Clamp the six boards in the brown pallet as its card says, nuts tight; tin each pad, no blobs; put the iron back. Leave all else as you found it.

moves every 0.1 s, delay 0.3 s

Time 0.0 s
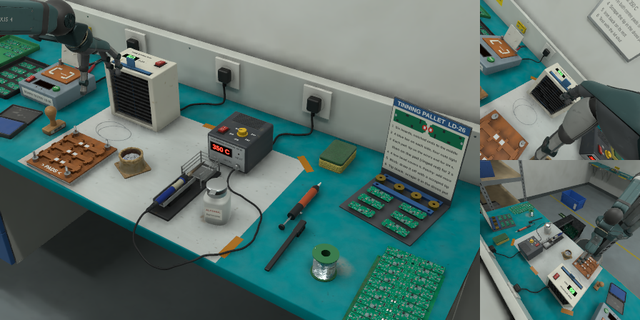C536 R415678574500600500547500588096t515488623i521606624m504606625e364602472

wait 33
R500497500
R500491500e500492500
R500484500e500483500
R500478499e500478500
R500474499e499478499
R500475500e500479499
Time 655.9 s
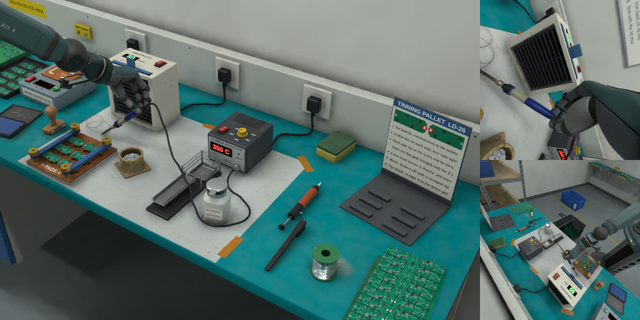C536 R439696572544589486544493590006t516535624i524556625m506556625e347599511

hold
hold
R500499500
R500494499
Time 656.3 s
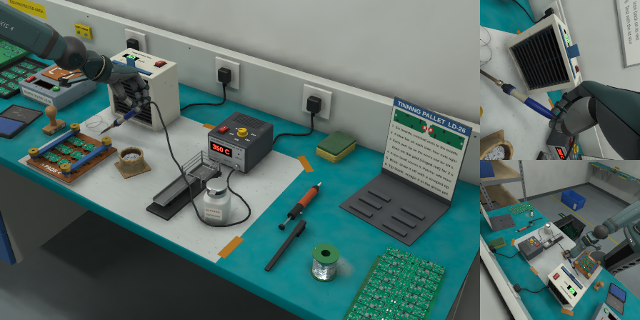C536 R439695571544589485544493590006t516535624i524556625m506556625e346598511

R499484497
R495474492500501500500
R489470480499501501500
R484474469497502501500
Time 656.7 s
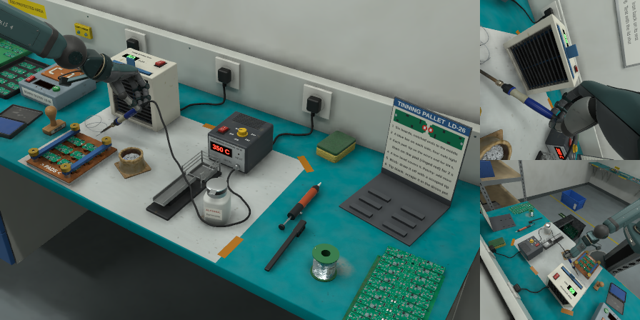C536 R439692571544588485544493590006t516535624i524556625m506556625e345596510

R479486459497502502500
R478498456496503502500
R481505461496502502500
R486510469497502502500
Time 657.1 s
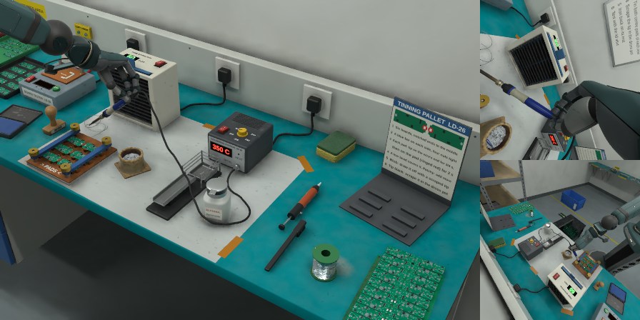C536 R432682558543589482546496589006t516535624i524556625m506556625e337586502

R491516480
R495516489499501501500
R499509495
R500502499
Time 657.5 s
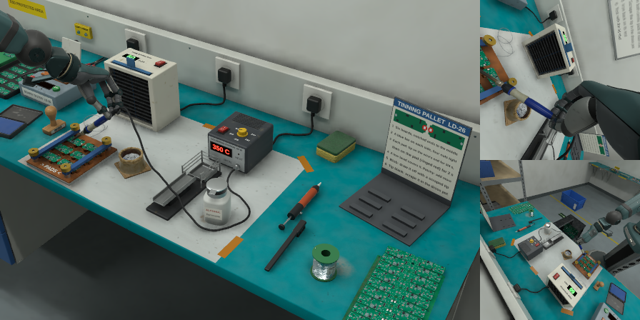C536 R425686545540589477548500587006t516535624i524556625m506556625e334581497

hold
hold
R500504503
R500507505
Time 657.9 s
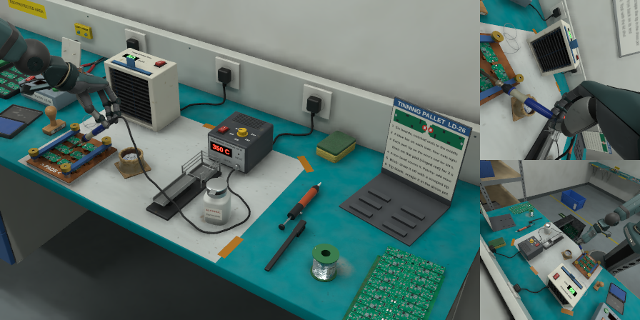C536 R425688544540589477549501587006t516535624i524556625m506556625e334582497

R501507504
R501505501
R501503500500500500500
hold
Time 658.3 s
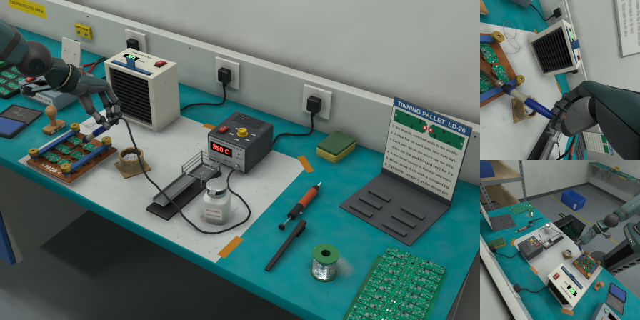C536 R425690545540589477549501587006t516535624i524556625m506556625e336583498

hold
hold
hold
hold
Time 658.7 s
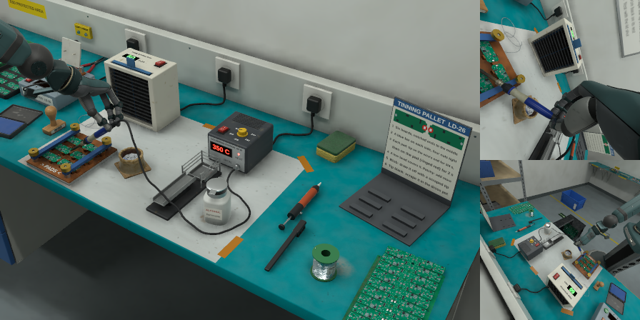C536 R426691545540589477549501587006t516535624i524556625m506556625e336584498

hold
hold
hold
hold
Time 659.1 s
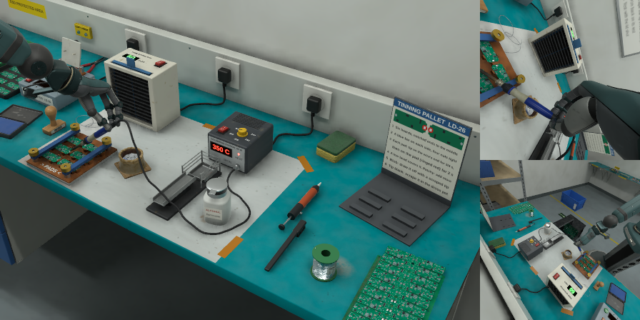C536 R425691545540589477549501587006t516535624i524556625m506556625e336584498

hold
hold
R499491502
R500482506500499500500
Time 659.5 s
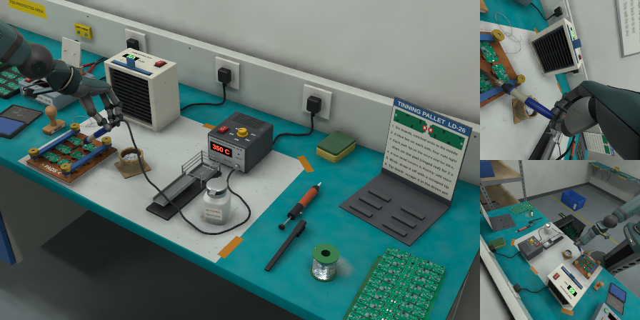C536 R425691545540589477549501587006t516535624i524556625m506556625e336584498

R507478516501498499500
R514479526502498498500
R520488535503498498500
R523495541504498498500
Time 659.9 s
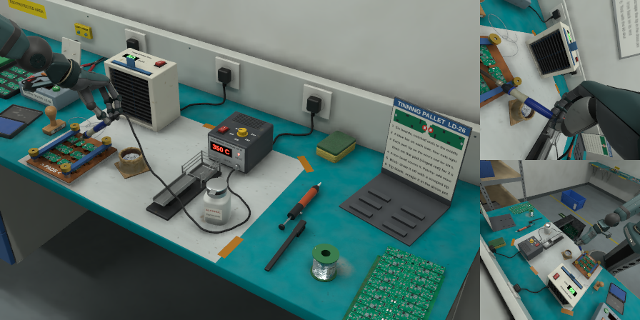C536 R427685549541589478547500588006t516535624i524556625m506556625e335583498

R521503538503498498500
R516509531503498498500
R510516521
R505521511501499499500
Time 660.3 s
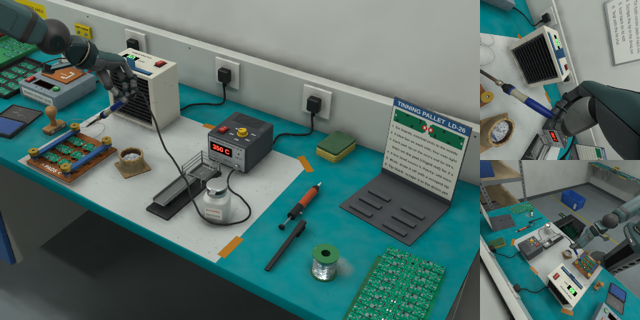C536 R436682565543589483545495589006t516535624i524556625m506556625e340589505

R502522506
R501520504
R500512503
hold
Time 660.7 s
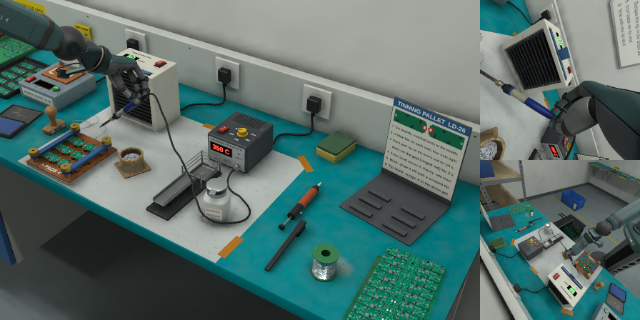C536 R439691571545588485543493590006t516535624i524556625m506556625e345596510

hold
hold
hold
R500489500
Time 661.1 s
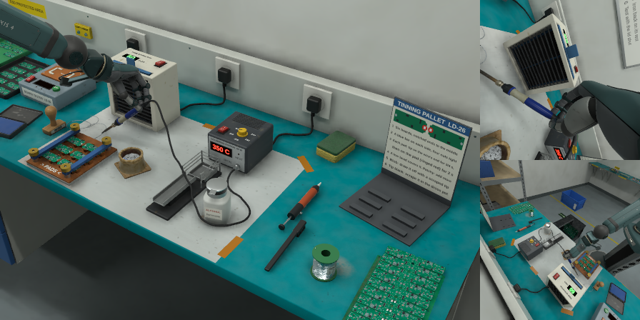C536 R439694572545588485543493590006t516535624i524556625m506556625e346598510

R498478501
R492475506500498500500
R486479513500497500500
R482485517500496500500
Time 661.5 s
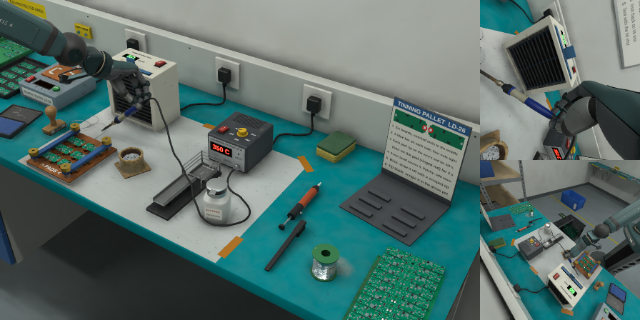C536 R439689572545588485543493590006t516535624i524556625m506556625e345596510

R480490519500496500500
R480493518500496500500
R483494515500496500500
R490496509
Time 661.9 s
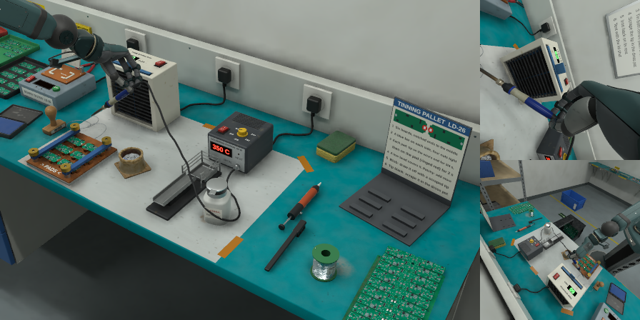C536 R432682578546588488538493592006t516535624i524556625m506556625e340592510

hold
R499500501
hold
hold
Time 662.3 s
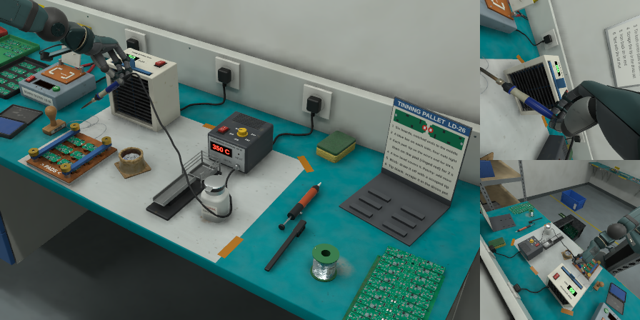C536 R427681582546588490535493593006t516535624i524556625m506556625e337590511

hold
hold
hold
hold
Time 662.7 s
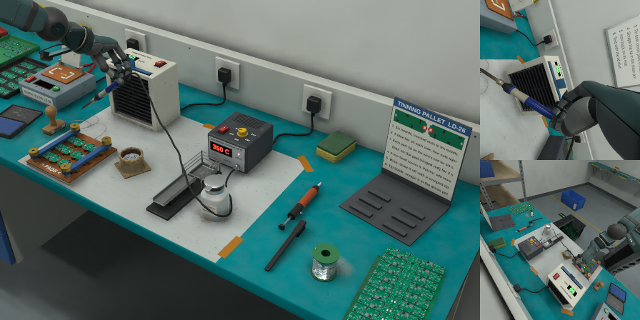C536 R427681583546588490535493593006t516535624i524556625m506556625e337590511

hold
hold
hold
hold
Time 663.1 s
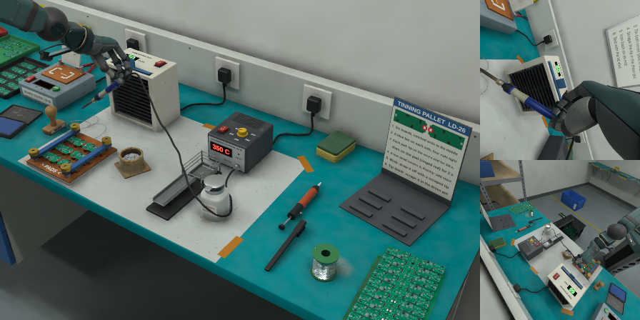C536 R427681583546588490535493593006t516535624i524556625m506556625e337590511

hold
hold
hold
hold
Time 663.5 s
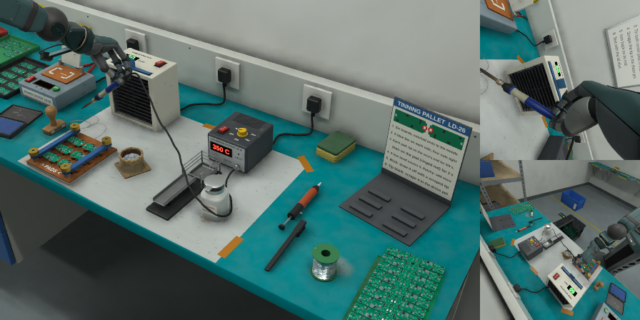C536 R427681583546588490535493593006t516535624i524556625m506556625e337590511

R500500500
R499504499502501500500
R497508498505503499500
R496511497506503498500
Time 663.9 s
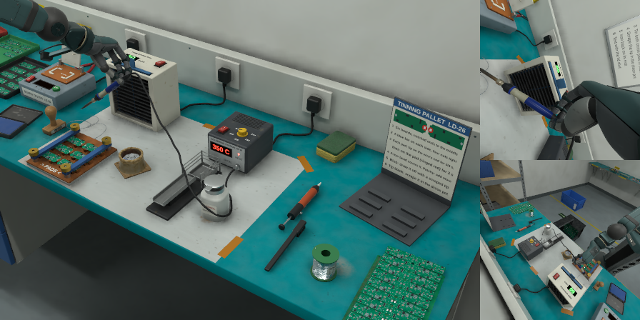C536 R427681583546588490535493593006t516535624i524556625m506556625e337590511

R496511496506503498500
R497511497506503498500
R497511497506503499500
R496511497506503499500
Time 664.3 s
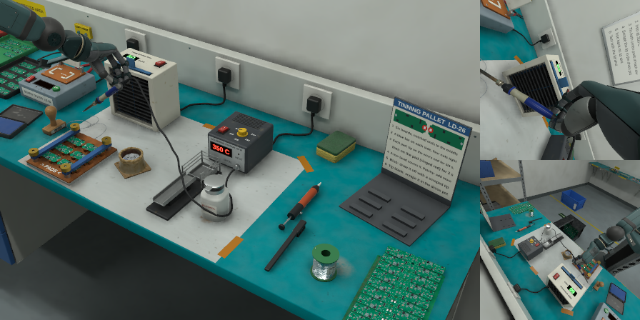C536 R426685582548588495538484591006t516535624i524556625m506556625e338590511

R496511498506502498500
R497511500505502498500
R498511501505502499500
R498510501505502499500
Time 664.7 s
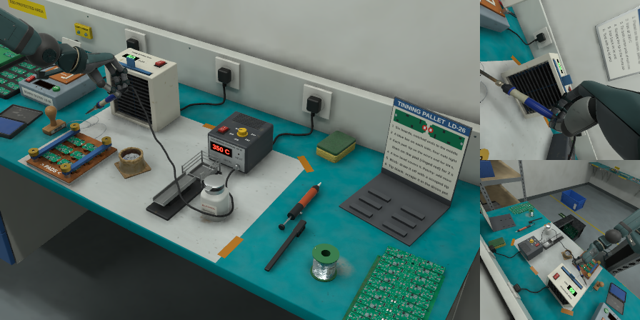C536 R425690581550587501542475587006t516535624i524556625m506556625e338591511

R497511501505502499500
R497510502505501499500
R497509502505501499500
R498506501
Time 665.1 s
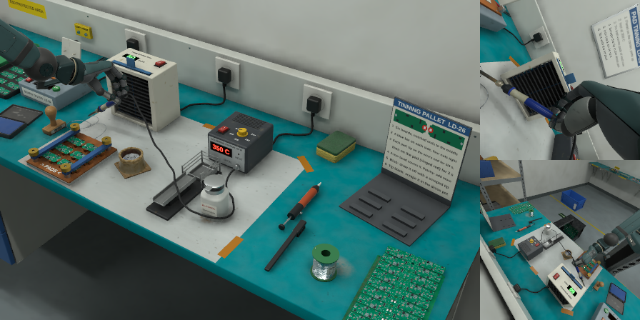C536 R424695581551586506544468584006t516535624i524556625m506556625e340594513

hold
hold
hold
hold
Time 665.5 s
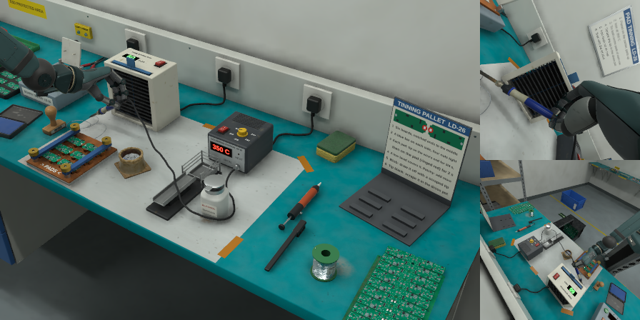C536 R423697582552585509544464582006t516535624i524556625m506556625e341595514

hold
hold
hold
hold
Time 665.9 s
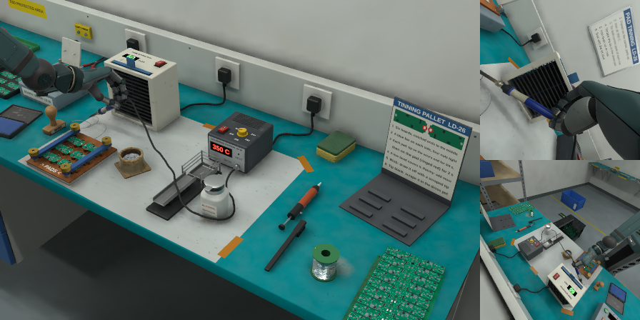C536 R423697582552585509544464582006t516535624i524556625m506556625e341595514

hold
hold
hold
hold
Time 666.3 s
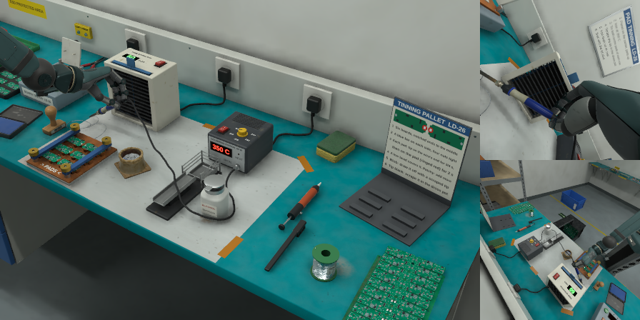C536 R423697582552585509544464582006t516535624i524556625m506556625e341595514

hold
hold
hold
hold
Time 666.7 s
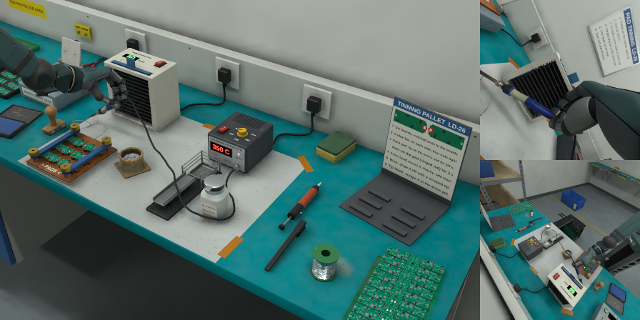C536 R423697582552585509544464582006t516535624i524556625m506556625e341595514

hold
hold
hold
hold
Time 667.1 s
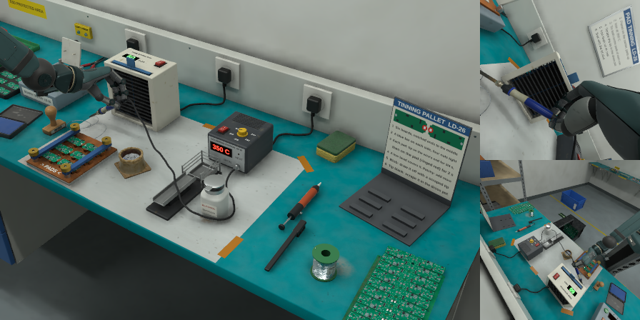C536 R423697582552585509544464582006t516535624i524556625m506556625e341595514

hold
hold
hold
hold
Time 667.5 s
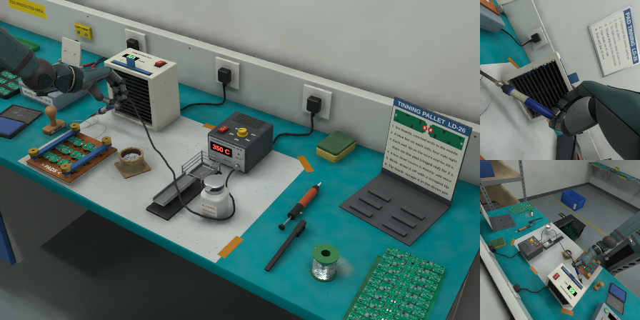C536 R423697582552585509544464582006t516535624i524556625m506556625e341595514

hold
hold
hold
hold
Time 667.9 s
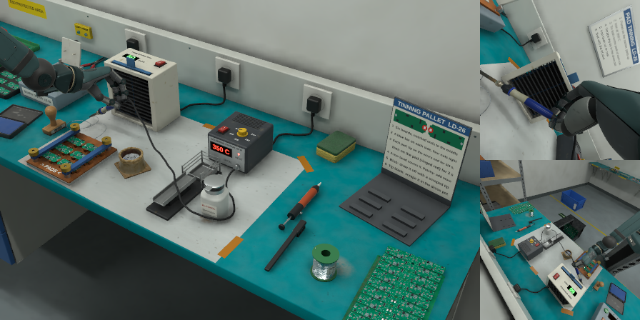C536 R423697582552585509544464582006t516535624i524556625m506556625e341595514

hold
Rt501516495i498491497
hold
hold
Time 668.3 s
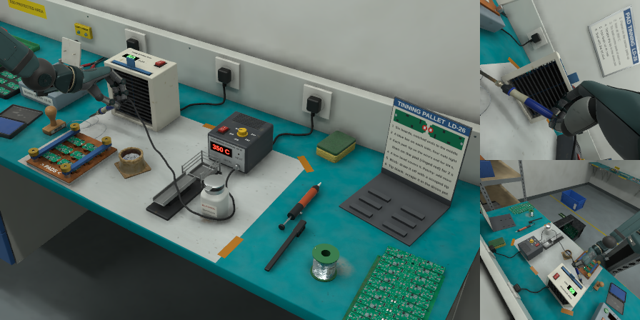C536 R423697582552585509544464582006t516535624i524556625m506556625e341595514

hold
R500500505
R501501510500499500500
R501501511500499500500
